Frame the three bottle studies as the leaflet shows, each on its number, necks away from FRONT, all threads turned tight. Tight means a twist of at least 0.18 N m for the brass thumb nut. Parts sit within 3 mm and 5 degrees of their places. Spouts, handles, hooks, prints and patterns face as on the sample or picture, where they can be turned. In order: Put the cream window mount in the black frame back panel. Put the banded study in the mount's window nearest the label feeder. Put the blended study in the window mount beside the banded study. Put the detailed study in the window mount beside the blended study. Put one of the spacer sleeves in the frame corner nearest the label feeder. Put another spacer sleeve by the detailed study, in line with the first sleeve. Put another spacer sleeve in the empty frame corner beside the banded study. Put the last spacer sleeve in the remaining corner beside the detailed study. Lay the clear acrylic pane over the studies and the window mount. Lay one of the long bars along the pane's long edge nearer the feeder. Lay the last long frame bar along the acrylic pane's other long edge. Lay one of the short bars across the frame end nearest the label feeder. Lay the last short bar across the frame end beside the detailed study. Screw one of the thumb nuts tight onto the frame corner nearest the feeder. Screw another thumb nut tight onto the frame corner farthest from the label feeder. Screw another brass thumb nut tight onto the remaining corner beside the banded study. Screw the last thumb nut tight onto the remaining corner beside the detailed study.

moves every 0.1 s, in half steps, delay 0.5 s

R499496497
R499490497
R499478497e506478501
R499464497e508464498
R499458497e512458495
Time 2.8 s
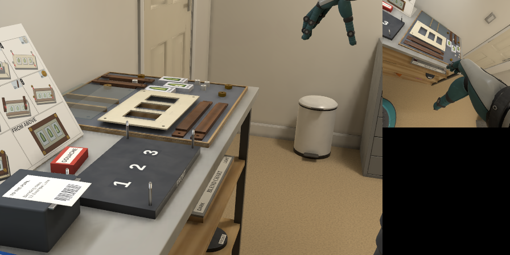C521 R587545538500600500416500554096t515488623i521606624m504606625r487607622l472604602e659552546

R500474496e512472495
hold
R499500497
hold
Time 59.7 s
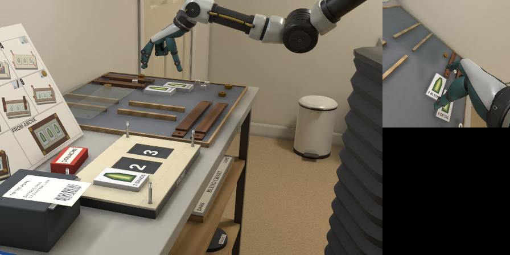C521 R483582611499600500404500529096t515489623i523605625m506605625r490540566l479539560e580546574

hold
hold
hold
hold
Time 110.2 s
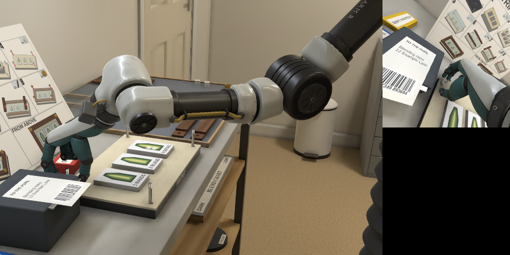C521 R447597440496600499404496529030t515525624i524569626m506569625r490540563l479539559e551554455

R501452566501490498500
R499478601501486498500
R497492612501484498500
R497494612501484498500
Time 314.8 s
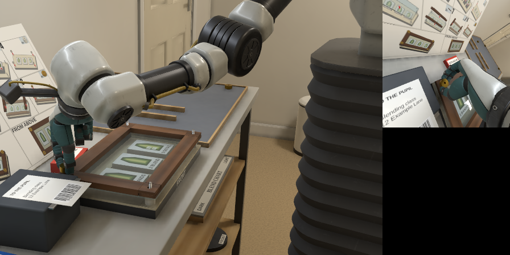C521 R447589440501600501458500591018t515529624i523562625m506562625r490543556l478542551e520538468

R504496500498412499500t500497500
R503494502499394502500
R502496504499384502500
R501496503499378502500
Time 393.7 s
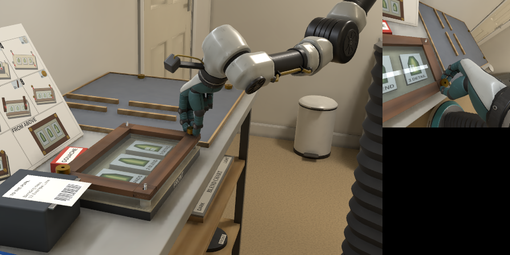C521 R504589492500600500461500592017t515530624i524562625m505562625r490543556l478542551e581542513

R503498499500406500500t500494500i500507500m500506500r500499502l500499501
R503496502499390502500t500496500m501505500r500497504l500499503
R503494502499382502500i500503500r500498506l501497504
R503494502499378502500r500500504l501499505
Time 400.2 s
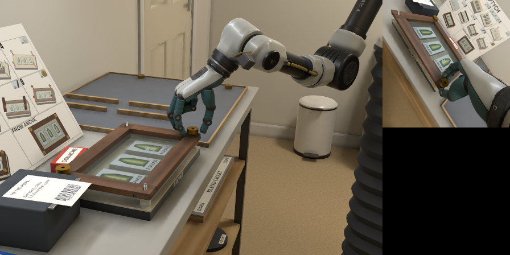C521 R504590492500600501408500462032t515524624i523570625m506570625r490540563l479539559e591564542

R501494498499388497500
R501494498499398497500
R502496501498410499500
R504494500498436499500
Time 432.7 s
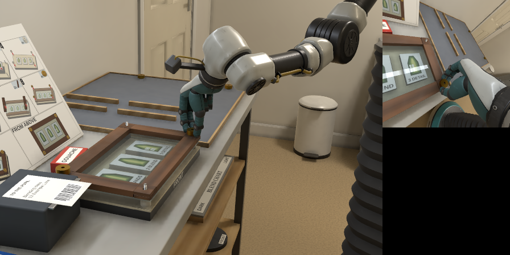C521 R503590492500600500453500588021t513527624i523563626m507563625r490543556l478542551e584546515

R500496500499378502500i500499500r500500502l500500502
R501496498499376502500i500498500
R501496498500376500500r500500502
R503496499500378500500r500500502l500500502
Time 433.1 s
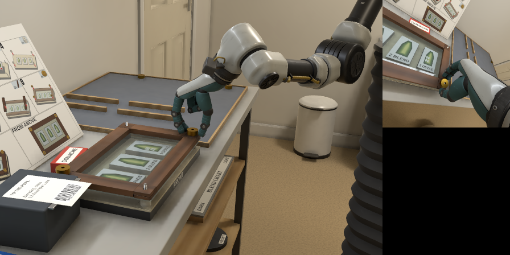C521 R504590492501600500406501534033t515523624i523572626m507571625r490541561l478540555e593560529

R503496499498380499500
R503496499498382499500r500499501l501500501
R503496499499384497500r500499501l501499501
R503496499499390497500
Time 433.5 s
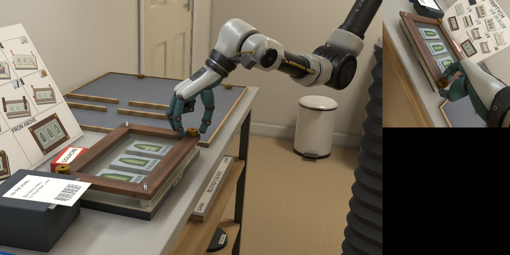C521 R503590492500600500411500453032t515523624i524571626m507570625r490541564l478540557e589563545

R502496501499398497500
R502496501500408500500
R504494500500432500500
R507494500500464500500
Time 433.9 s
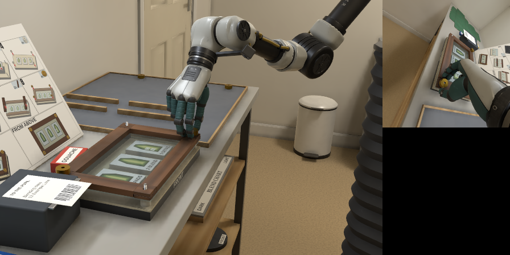C521 R503590492499600500472500404032t515523624i524570625m507570625r490541566l478540559e575555552

hold
R503496502500498500500
hold
hold
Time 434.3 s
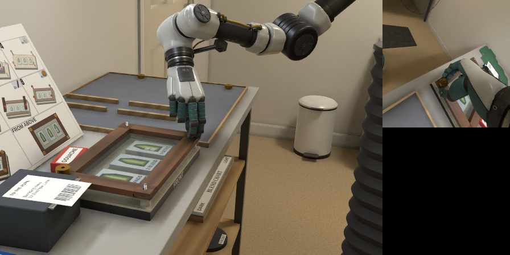C521 R503590492500600500541500409032t515523624i524570626m507570625r490540566l479539560e564541541

hold
R503496499500502500500t500506500i500495500m500495500
R503496499t500510500m500490500
R503498499500504500500t500505500i500494500m500496500
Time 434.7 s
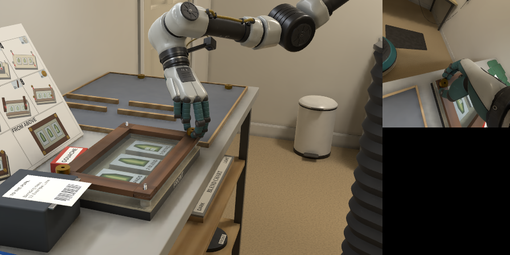C521 R504590492500600500546500411032t515523624i524570626m507570625r490540566l479539560e563539539

Rt500499500i500494500m500496500
R504496500500504500500t501508498i499496499m500497499r500500499l500500499
R504496500500508500500t503524491i498489496m499490496r500500497l500500498
R502498501502534501500t503528489i498489495m499490495l501500497
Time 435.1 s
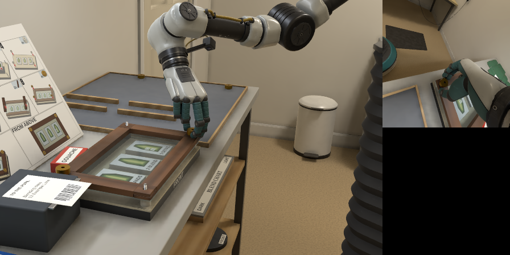C521 R503590492501600500545500411026t515526624i524567626m507568625r490540566l479539560e563539539

R503498499501564503500t504528489i498487495m499489495r500500497
R504496500499588502500t504530487i498485494m499487494r500500497l501501497
R505496499499604502500t505534484i497483493m499486493r500500497
R504496498500612500500t507539480i497480492m500483491r500500497l500500498
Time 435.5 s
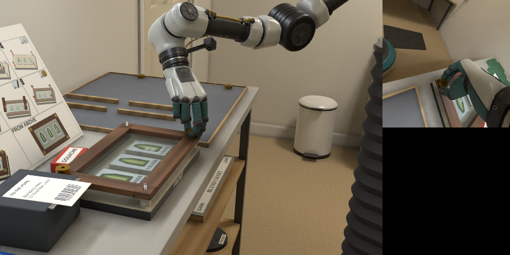C521 R503590492501600500543500410019t515529624i524563626m507562625r490540566l479539559e564540540

R504496498500618500500t507538480r500500497l500500498
R502496497500620500500t507537481m500484492l500500498
R504496498499620502500t507536482i497482493r500501497l500501498
R502496497501622503500t508534484i497484494m497485493l500501498
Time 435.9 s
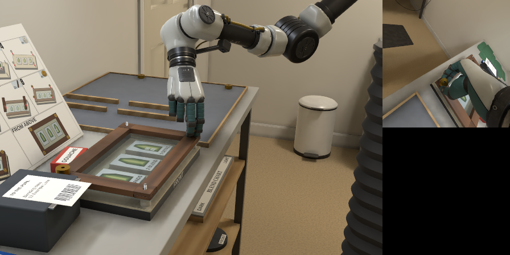C521 R503590492500600500500500400016t514532623i524563625m505561624r490540562l479539556e573553551

R502496497502620501500t509531486i497486495m497486494
R502496497502616501500t509529488i497487496m498488495r499501499l500501499
R499496497502612501500t509527489i498488496
R499496497502596501500t509526490m500489495r499502499l500501499
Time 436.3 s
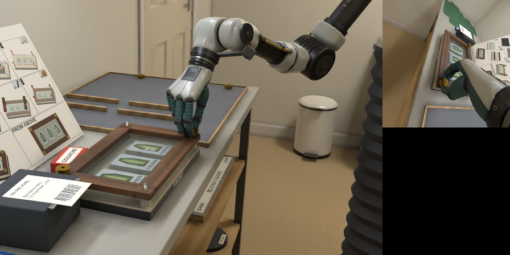C521 R504590492501600500422501437015t511532623i524562624m508562624r490540558l479540553e587563548

R499496497503576499500t510525490
R499494497503560499500i498489496m500490495
R499494497503552499500
R500494500502544501500t511527489i498489496m500489495
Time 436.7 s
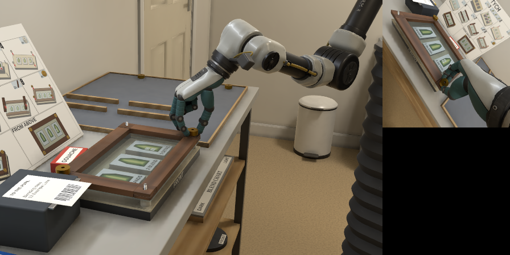C521 R504590492500600499400500501016t511532623i523563625m505562624r490541557l478541551e594562532

R500494500500532500500t511529487i498487495m500487494
R498494499500522500500t512531487
R498494499500518500500
R498494499502518501500t513531487i497487495
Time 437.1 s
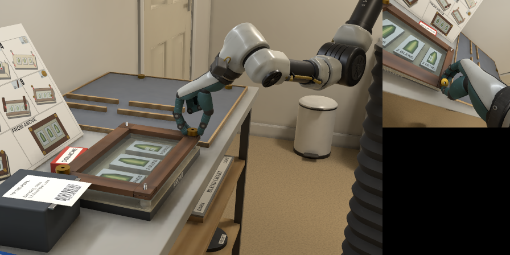C521 R504590492500600500413500549016t511531623i524562625m505562624r490543556l478542551e591556523

R498494499500518500500
R499494497501518498500
R498494499501518498500t515530487
R500494500502518501500
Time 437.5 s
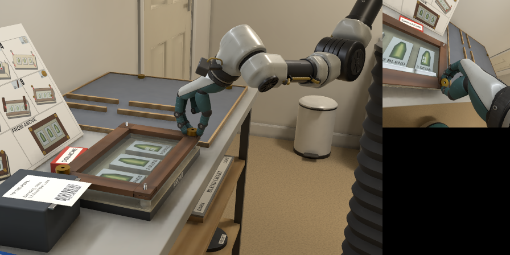C521 R504590492500600500424500565016t511531623i524561624m506562624r490543556l478542551e589553520

R500494500500516500500
R498494499500516500500
R498494499500518500500
R498494499500518500500
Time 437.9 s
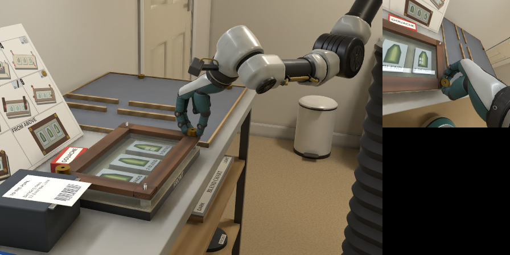C521 R504590492500600500433500575016t511531623i524562624m506562624r490543556l478542551e587551518

R498494499500518500500t515531486
R498494499500518500500
R498494499500518500500
R498494499501518498500
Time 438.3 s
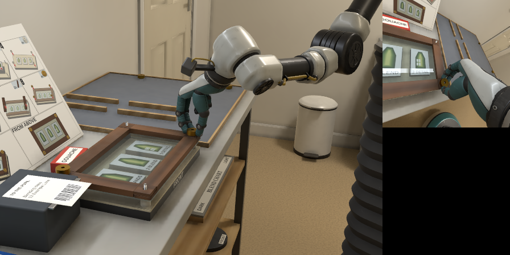C521 R504590492500600500441500580016t511531623i524562624m506562624r490543556l478542551e586548516

R498494499501518498500t516531486i497486495
R498494499502514501500
hold
R503496499500498500500
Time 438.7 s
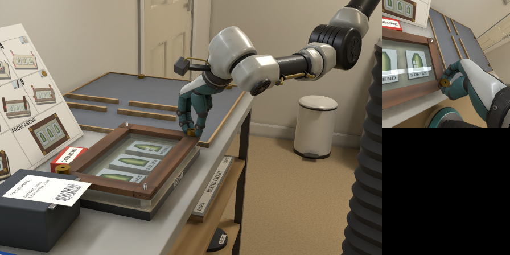C521 R504590492500600499452500588016t512531623i524562625m506562624r490543556l478542551e584545514

hold
hold
Rt517531486i497485494
hold
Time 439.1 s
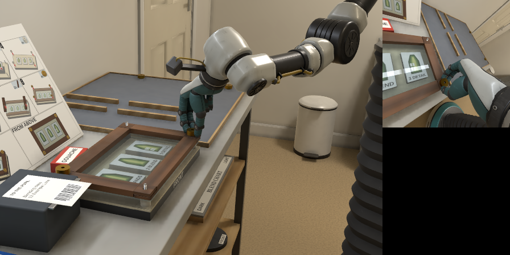C521 R504590492499600500459500591016t512531623i524562625m506562624r490543556l478542551e582542513

R503496499500500500500
hold
hold
hold
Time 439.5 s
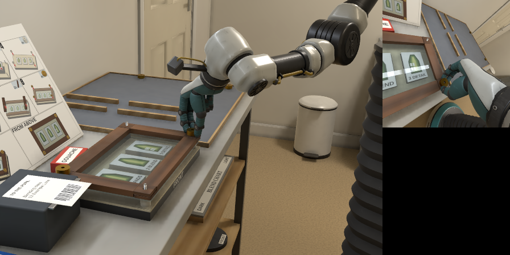C521 R504590492500600500457500590016t513531623i524562625m506562624r490543556l478542551e582543513

Rt512523491i498489496m499491496
R500496500t504507498i499497499m500497499
Rt500499500i500501500m500501500
Rt500497500i500503500m501503500
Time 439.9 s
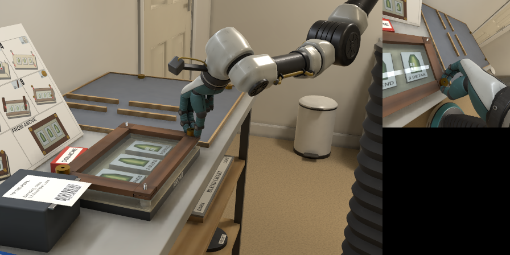C521 R504590492499600500457500590016t514531624i524563625m506562624r490543556l478542551e583544514

Rt501494500i500506500m500505500
Rt503490500i500511500m500511500r500499502l500499501
R503496499501500498500m500508501r500498506l501498505
Rt501496501i500507501r500499505l500498504
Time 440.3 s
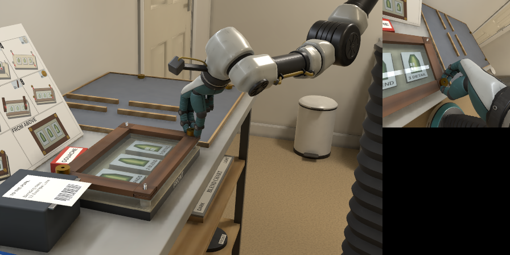C521 R504590492499600500457500590018t513531624i524563625m506562624r490543556l478542551e583543514

Rr500499503l501499506
Rr501498503
R503492502i499502500r501498503l501500504
R503476502i499501500r500499503
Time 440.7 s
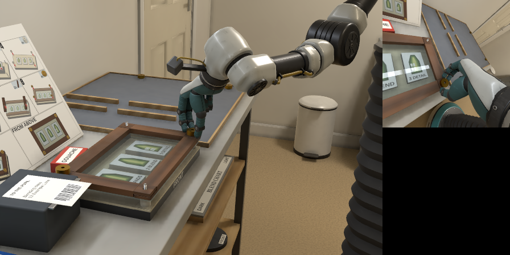C521 R504590492500600500457500590034t514522624i524572625m506571624r490542557l478541551e582543513

R501458505500498500500i500498500
R498456511500488500500i500497500r500501501
R496468519500476500500i500497500r500501501
R492486525500468500500r500501501
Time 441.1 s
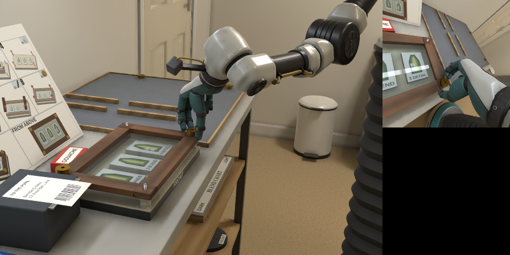C521 R504590492500600500457500590040t515520625i524576626m506573625r491539563l479539558e582543513

R489492531500462500500
R490496533500460500500
R490496533500460500500
R490496533500460500500
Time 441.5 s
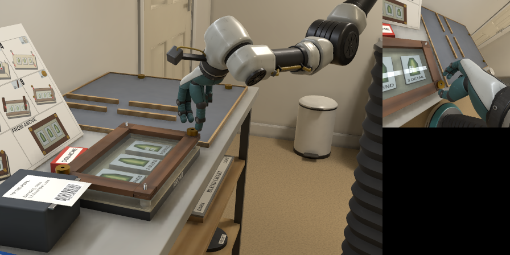C521 R503584493500600500453500588039t515520625i523574626m506573625r490540565l479540559e583545515

R488496532499460502500
R490496533499460502500
R490496533500460500500
R491496532500460500500
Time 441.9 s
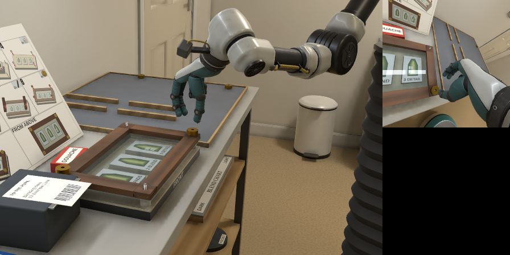C521 R501583499501600500432500573038t515520625i523573626m506573625r490540566l479540559e585553523

R490496533500460500500
R490496533500460500500
R490496533500460500500
R488496532499460502500
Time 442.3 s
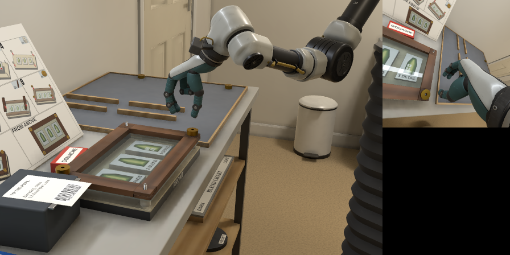C521 R498583506500600500415500552038t515520625i523573626m506573625r490540566l479540559e586558533

R490496533499460502500
R490496533500460500500
R490496533500462500500
R488496532500460500500
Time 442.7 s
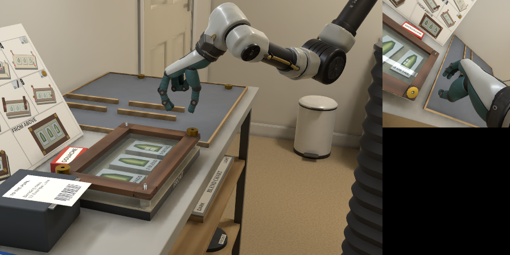C521 R496583512501600500404501527038t515520625i523573626m506573625r490540566l479540559e585561545

R491496532499460502500
R490494533499460502500
R490496533500462500500
R490496533500460500500
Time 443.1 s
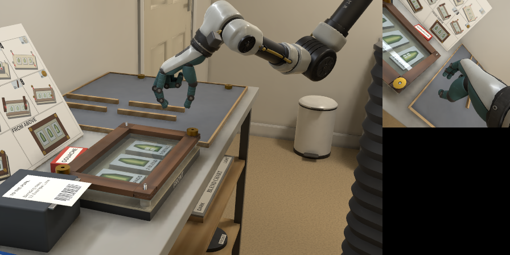C521 R493583518501600501400501500038t515520625i523573626m506573625r490540566l479540559e582561559

R491496532500460500500
R490496533500460500500
R488494532500460500500
R488496532500460500500
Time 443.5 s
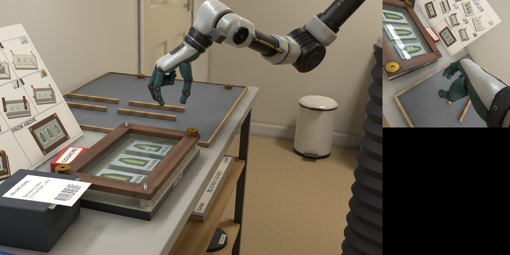C521 R490583525500600501404500473038t515520625i523573626m506573625r490540566l479540559e579557574

R488496532498460499500
R491496532498462499500
R490496533500462500500
R491496532499460502500
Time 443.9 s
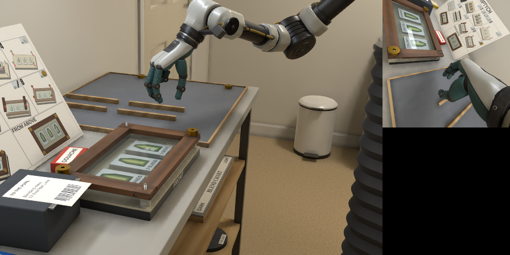C521 R488583531500600501415501448038t515520625i523573626m506573625r490540566l479540559e575549586

R488494532499460502500
R488496532500460500500
R489496531500460500500
R491496527500464500500
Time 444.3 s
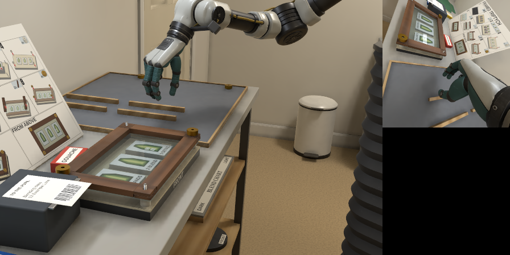C521 R485583538500600501432501427038t515520625i523573626m506573625r490540566l479540559e571542593

R493494524500470500500
R497496512500482500500
R502496504
hold
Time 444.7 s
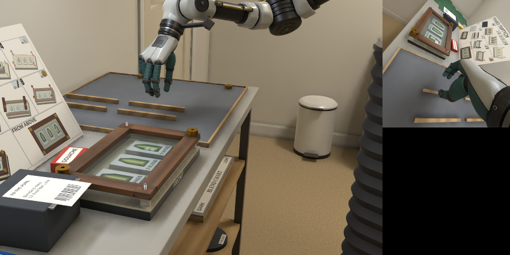C521 R482583545500600500454500411038t515520625i523573626m506573625r490540566l479540559e567536592

hold
hold
B499501496
B497503485
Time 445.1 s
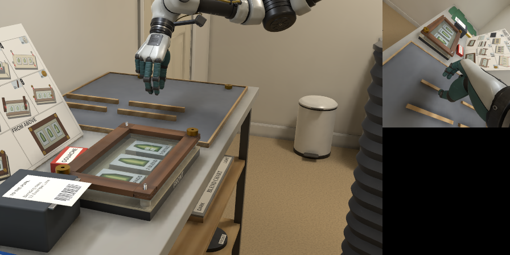C521 R481582548500600500470500405038t515520625i523573626m506573625r490540566l479540559e564534589

B494505470
B491508455
B488511442
B486513433
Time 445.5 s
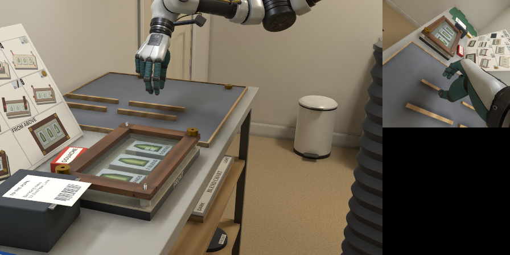C521 R481582549500600500470500405038t515520625i523573626m506573625r490540566l479540559e564534589

B485514426
B485514423
B486514423
B486514428
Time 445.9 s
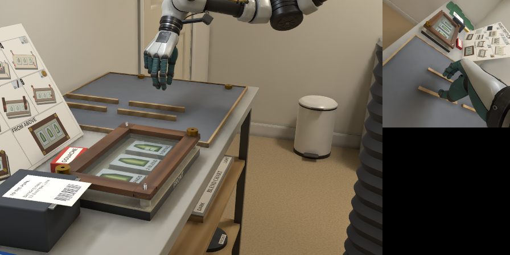C521 R489583569500600500459500409038t515520625i523573626m506573625r490540566l479540559e576534601

B487512435
B489510445
B492508457
B495505472
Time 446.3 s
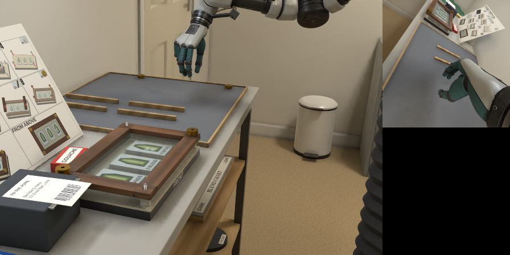C521 R513582609500600500439500421038t515520625i523573626m506573625r490540566l479540559e601534616

hold
hold
hold
hold
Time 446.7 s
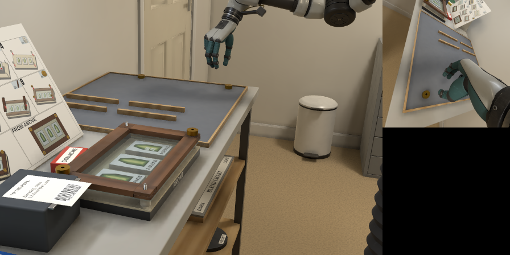C521 R531582628500600500428500430038t515520625i523573626m506573625r490540566l479540559e623534625

hold
hold
hold
hold
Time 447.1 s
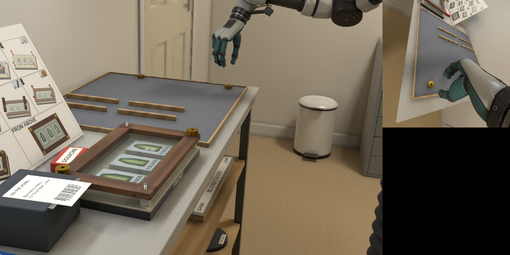C521 R533583631500600500427500432038t515520625i523573626m506573625r490540566l479540559e625534626

hold
hold
hold
hold
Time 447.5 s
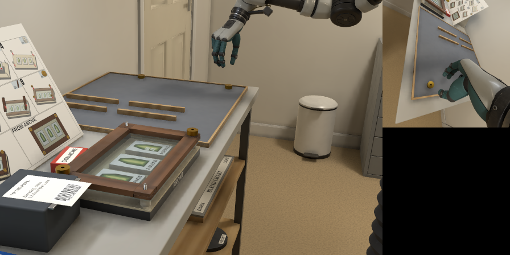C521 R533582631500600500427500432038t515520625i523573626m506573625r490540566l479540559e625534626

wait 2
R507512492
R510532487
R515552483
R514560485
R512558488498500499500
R507550492
R502536497500500500500
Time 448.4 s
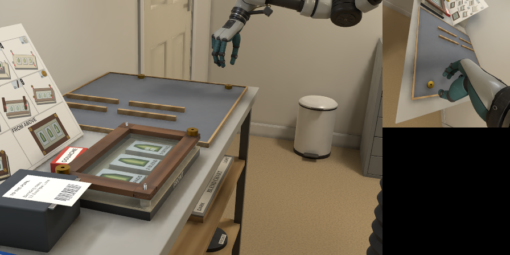C521 R534584630500600500427500432038t515520625i523573626m506573625r490540566l479540559e626536625

R501526498
R501512498
hold
hold
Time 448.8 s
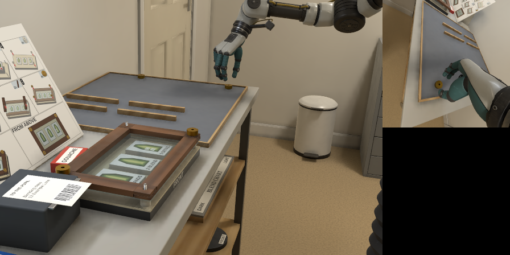C521 R536597628501600499427500432038t515520625i523573626m506573625r490540566l479540559e627540622

hold
hold
hold
hold
